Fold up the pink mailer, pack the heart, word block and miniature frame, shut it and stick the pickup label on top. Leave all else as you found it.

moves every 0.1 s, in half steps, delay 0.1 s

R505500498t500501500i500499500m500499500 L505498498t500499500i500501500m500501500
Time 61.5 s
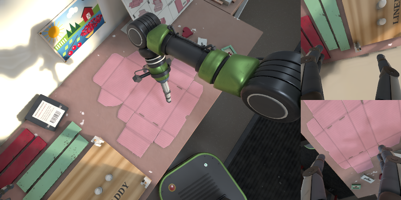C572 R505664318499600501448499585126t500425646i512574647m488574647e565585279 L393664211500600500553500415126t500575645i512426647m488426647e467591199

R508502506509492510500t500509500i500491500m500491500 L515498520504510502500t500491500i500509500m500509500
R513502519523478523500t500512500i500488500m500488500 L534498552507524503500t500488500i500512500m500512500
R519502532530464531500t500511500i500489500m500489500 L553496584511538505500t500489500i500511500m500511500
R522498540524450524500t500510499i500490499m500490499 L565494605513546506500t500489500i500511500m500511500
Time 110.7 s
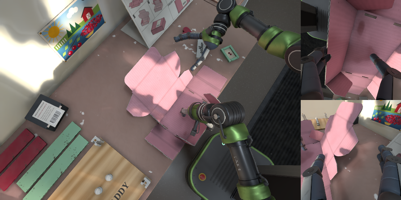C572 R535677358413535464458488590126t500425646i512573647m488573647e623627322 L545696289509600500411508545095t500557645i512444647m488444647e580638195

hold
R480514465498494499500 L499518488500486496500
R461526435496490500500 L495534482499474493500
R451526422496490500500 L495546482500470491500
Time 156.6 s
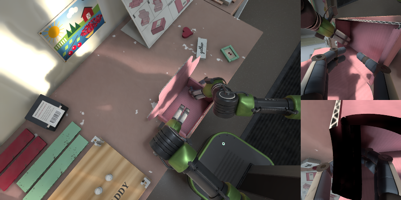C572 R548701329455581538436501423008t500494642i512519643m488518644e648638285 L528682293542556571461582459026t500523646i512480646m488480647e577638200

Rt500521489i500495499m500486496
Ri500495499m500485495 Lt500506501
Lt500505501
hold
Ri500494498 Lt500504501
hold
Lt500504501
Lt500503501
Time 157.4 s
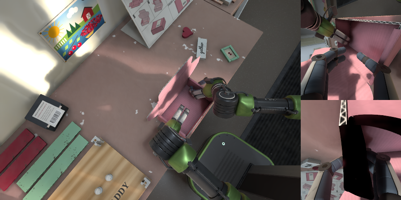C572 R548701329456581538436501423004t500496642i512517644m488516644e648638285 L527682293542556571460582459026t500523646i512480646m488480647e577638200

hold
Rm500484494
Lt500503500
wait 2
R499502493513506506500t500515493i500499500m500489496 Lt500503501
R503506493524512510500t500510496i500503501m500492497
R502508495530512517500t500508497i500505501m500494498
R500508496529508524500t500506498i500506502m500496499
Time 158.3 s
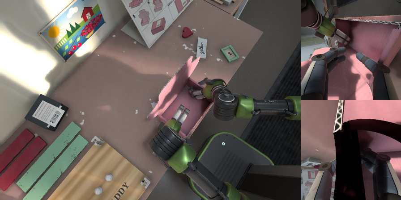C572 R548701329455578543434504425005t500495643i512518644m488517645e648638285 L527682293542556571460582459024t500521646i512480646m488480647e577638200

R496512498526502526500t500504499i500502501m500497499
R496516500522500525500t500503499i500502501m500497499
R495520502517500521500t500502499i500502500m500498499
R497524503514500517500t500504498i500502500
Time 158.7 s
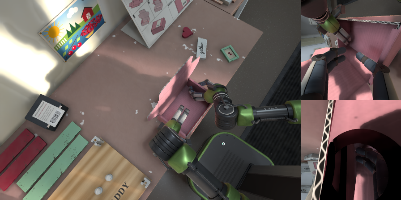C572 R548701329448566555431506428008t500494644i512521645m488518645e649638285 L527682293542556571460582459024t500521646i512480646m488480647e576638200

R497526503t500504498i500502500m500499500
Rt500506498i500500501m500498500 Lt500503500
hold
Ri500499500
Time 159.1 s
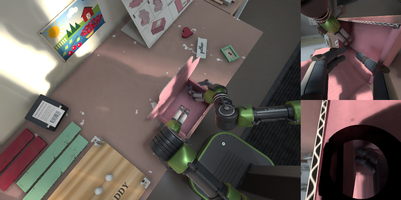C572 R547701329446564555431505427010t500493644i512523645m488517645e649638285 L527682293543556571460582459024t500521646i512480646m488480647e576638200

R500526504 Lt500504500
Rt500506498
hold
Ri500501500
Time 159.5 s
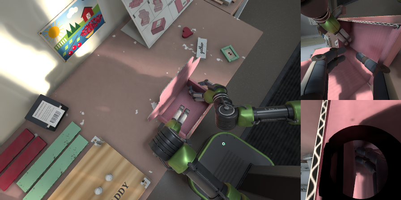C572 R547701329446565555432505427009t500493644i512522645m488517645e649638285 L527682293542556571460582459024t500521645i512480646m488480647e576638200

R501518503511500509500t500511495i500497499m500495498 L512490507
R504506502504500500500t500517491i500491497m500489496 L524450519
R495498502502500496500t500519490i500489497m500488496 L524424515t500503501
R479498508503498499500t500518490m500486495 L507422490t500499500
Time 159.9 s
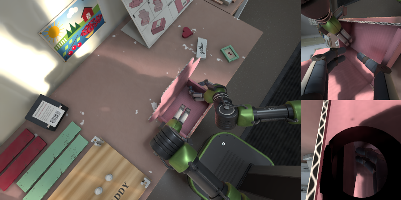C572 R547701329447566554432505427006t500495644i512519644m488517645e649638285 L529681294543555571461583459027t500524645i512480646m488480647e576638200

R462498512504496502500 L491440461t500497500
R454498515503494503500t500517491m500485495 L480454445
R458498512 L480466450
R474500508i500492497 L488480467
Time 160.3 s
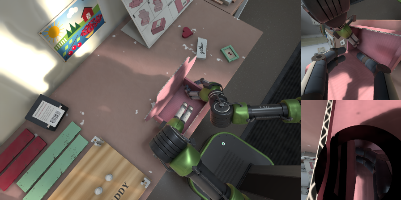C572 R542701331447567553433506426004t500496643i512518644m488517645e645638285 L528669291543554572462583460025t500522646i512480646m488480647e577638199

hold
hold
Rt500511495i500496499m500489497
hold
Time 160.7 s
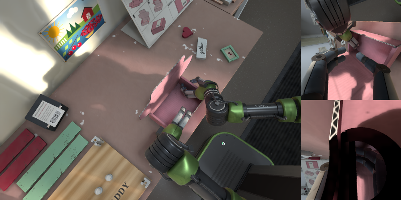C572 R539701332446566553434506425004t500497643i512518645m488518645e642638285 L526666287543554572462584460024t500521645i512480646m488480647e578638198

hold
B505494504
B514485510
B524474518
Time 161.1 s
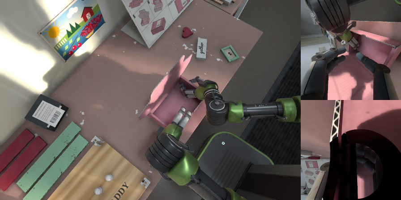C572 R538700332446566553434506425005t500497644i512519645m488518646e642638286 L526666287543554573462584460024t500521645i512480646m488480647e578638199

B532466523
B538459527
B541457529
B540457529
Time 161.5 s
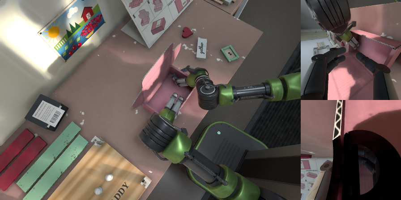C572 R528701348442566548440506420005t500497644i512519645m488518646e636638305 L519667302538554575465584457024t500521645i512480646m488480647e577638215

B537461527
Rt500512493i500493498m500487495 B532466524
Rt500514492i500492497m500485495 B525474519
Rt500516491i500490497m500484494 B515484512
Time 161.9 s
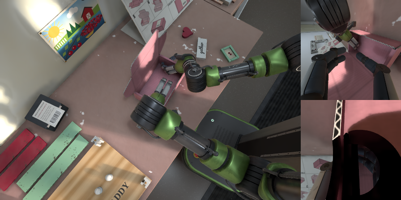C572 R516701361439566543447506416005t500497644i512519645m488518646e627638329 L511667315532554578469584455024t500521645i512480646m488480647e577638234

hold
Rt500517491i500489497m500483494
Rt500514492i500492497m500485495
Rt500511494i500494498m500488496 L499504497
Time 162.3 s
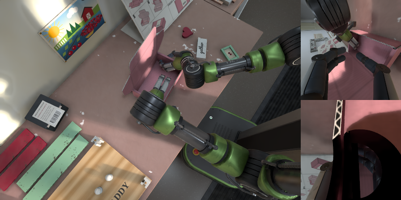C572 R515700363438566543448506415004t500497644i512518645m488518646e625638335 L510666316531554578469584454024t500521645i512480646m488480647e577638238

hold
hold
hold
hold
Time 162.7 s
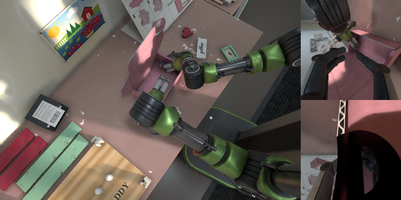C572 R514701363438566543448506415005t500497644i512519645m488518646e625638335 L510667317531554578469584454024t500521645i512480646m488480647e576638238

hold
hold
hold
hold
R504500502t500508496i500496498m500491497 L492502488494500504500
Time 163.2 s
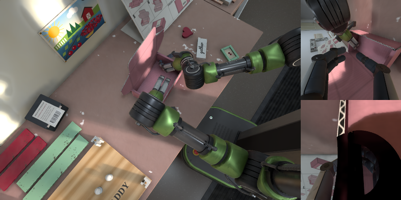C572 R514701363438566543448506415005t500497644i512519645m488518646e625638335 L510667316531554579469584455024t500521645i512480646m488480647e576638238

Rt500502499i500499500m500497500 L481502474488500508500
Rt500499500i500501500m500501500 L472504464484500511500
R503498499496498498500t500498500i500502500m500502500 L469506460482500512500
R503486493481494494500t500497500i500503500m500503500 L468506460482500512500
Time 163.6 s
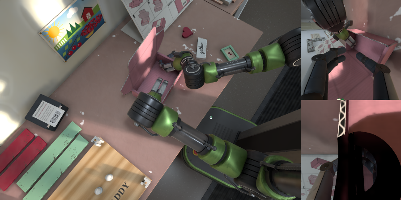C572 R514701363438566543448506415007t500495644i512520645m488518646e625638335 L507667313529558576467580451024t500521645i512480646m488480647e575638239

R506470487464486487500t500495500i500505500m500505500 L468506460482500512500
R510448487451480483500t500485500i500506501m500506500 L468506460482500512500
R513434490445476480500t500487501i500503501m500503500 L469506460482500512500
R515426496443474481500i500500501m500499500 L468506460480498511500
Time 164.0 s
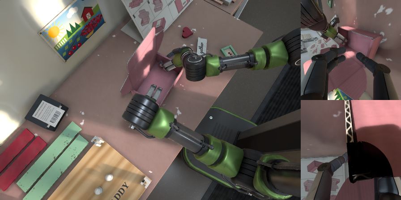C572 R515697362441575528452495412017t500489645i512524645m488523646e628638335 L501668306525567569462573443024t500521645i512480646m488480647e573638239

R515426500440474482500i500497501m500496501 L468508460480498511500
R515430500439474484500i500495500m500496500 L468508460480500511500
R513438499438476488500t500499500i500495500 L468508458482500512500
R508450491434480497500 L468506458482500512500
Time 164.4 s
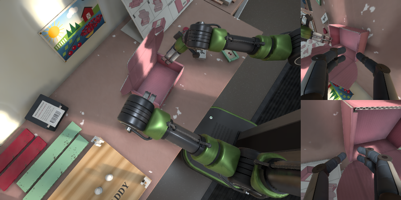C572 R517686360448585494463471412026t500480645i512523647m488522647e629638335 L495669299520576562458564435024t500521645i512480646m488480647e571638240

R504466482431484503500 L468506460482500512500
R500478474427486507500 L468506460480500511500
R495486467429488508500 L469508460480500511500
R483502453433490508500 L470508459480500511500
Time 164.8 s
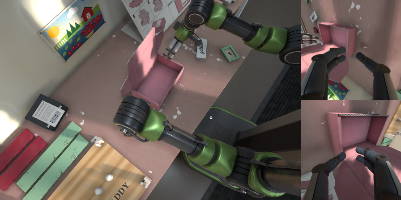C572 R518679357451576458471440426024t500479645i512520646m488520646e624638337 L489670292516583554455554429024t500521645i512480646m488480647e569638241

R474518440445494506500 L468508458482500512500
R479530449463496505500 L468506458482500512500
R489534471 L468506460482500512500
R499536488 L468506460482500512500
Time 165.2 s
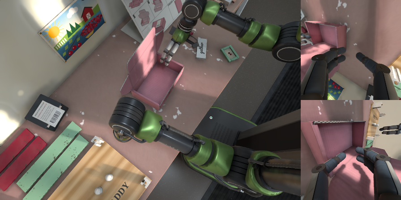C572 R514680349451556434476418448024t500479645i512520646m488520646e620638339 L484671285511589545452544424024t500521645i512480646m488480647e567638241

R503534497 L468506460480500511500
R504528500 L468506460480500511500
R502518495t500495501 L468508460480500511500
R496480485t500492502 L466508459482500512500
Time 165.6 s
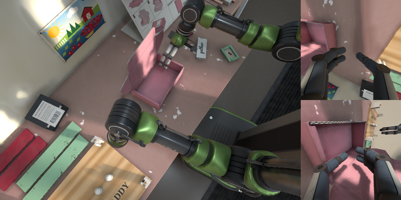C572 R513683348450555433477417449018t500485644i512520646m488520646e619638339 L478672278505593535449533420024t500521645i512480646m488480647e565637242

R490444474t500490502 L467508461482500512500
R491440476t500491502 L477504472
R497456486t500499500
Rt500502500
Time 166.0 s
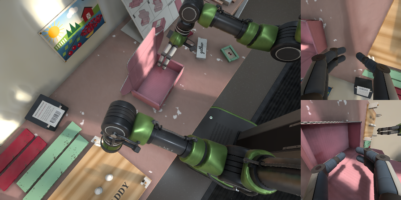C572 R512677345451555432477417450026t500477646i512520646m488520646e619638339 L472674272500597526448522418024t500521645i512480646m488480647e564637242

hold
hold
hold
hold
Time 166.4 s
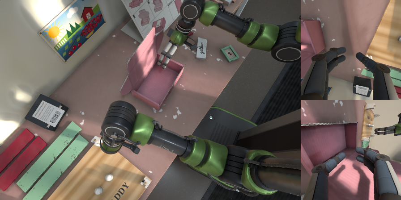C572 R512675344450554432477416450025t500479646i512520646m488520646e619638339 L472673271499597525447521417024t500521645i512480646m488480647e564637242

hold
R504502502
L504500500
hold
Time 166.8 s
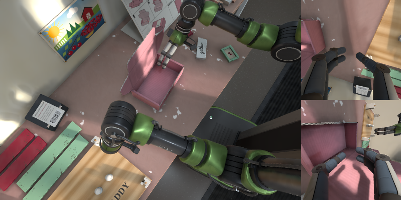C572 R512675344451554432477416450024t500479646i512520646m488520646e619638339 L472673271499597525448521417024t500521645i512480646m488480647e564637242

hold
R502452501t500496500i500505500m500504500
R507412505501500498500t500487500i500513500m500512500
R525408518511496496500t500479500i500521500m500520500
R548442534519492491500t500474500i500526500m500526500
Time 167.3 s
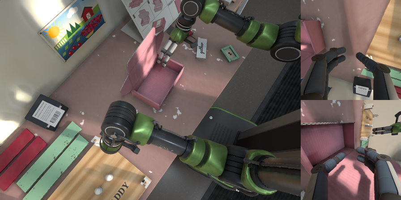C572 R512669344451554432477416450032t500475646i512524646m488524646e618638340 L472673271499597525448521417024t500521645i512480646m488480647e564637242

R573488552531488485500t500473500i500528500m500528500
R589524565538486482500t500474500i500526500m500526500
R601554573546484479500t500475500i500524500m500524500
R608572578552482475500i500516500m500516500
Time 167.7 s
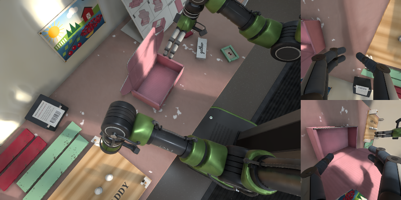C572 R521663352458566438475426438093t500444646i512554647m488554647e620638339 L472673271499597525448521417024t500521645i512480646m488480647e564637242

R610582579558480473500t500489499i500512499m500512499
R610588577561478470500
R609592576561476470500
R609596576564476469500
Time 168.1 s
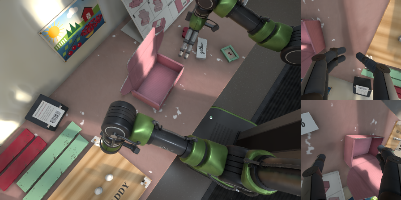C572 R538676365474587458474452416126t500426646i512573647m488572647e628638336 L472673271499597525448521417024t500521645i512480646m488480647e564637242

R609596576565476467500m500501500
R604592572562476468500
R576568551545482478500
R544540528
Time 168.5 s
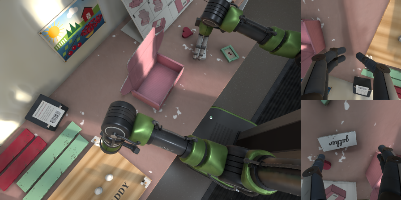C572 R555691378494599489480488403126t500425646i512574646m488574646e638638331 L472673271499597525448521417024t500521645i512480646m488480647e564637242

hold
R507508503505498498500
hold
hold
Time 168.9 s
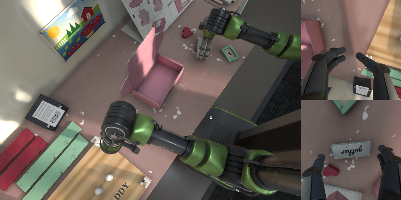C572 R561696381500600499484499401126t500425646i512574646m488574646e642637330 L472673271499597525448521417024t500521645i512480646m488480647e564637242

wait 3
L504500500
R504504502
hold
L504500502
hold
hold
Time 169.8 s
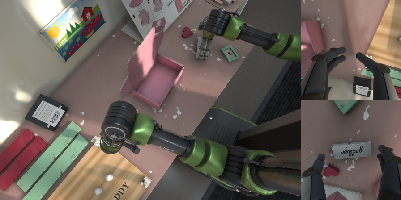C572 R561696381500600500485500401126t500425646i512574646m488574646e642637330 L472673271499597525448521417024t500521645i512480646m488480647e564637242

R503518499t500505500i500494500m500495500
R503532499
R503546499m500495500
R504546500t500504500i500495500m500495500
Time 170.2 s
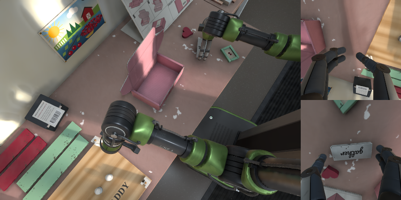C572 R561699381500600500485500401122t500430646i512568647m488569647e642637330 L472673271499597525448521417024t500521645i512480646m488480647e564637242

R504536500t500504500i500495500m500495500
Rt500504500i500495500m500495500
Rt500504500i500495500m500496500
Rt500504500i500495500m500496500
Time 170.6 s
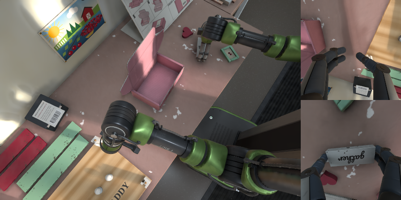C572 R561704381500600500485500401112t500434646i512563647m488563647e641637330 L472673271499597525448521417024t500521645i512480646m488480647e564637242

Rt500500499i500499500m500496500
Rt500501500i500499500m500499500
Rt500507502i500494501m500496501
R502500501t500515503i500489502m500492502
R502490501t500519503i500486502m500487502
R502476501t500517502i500486502
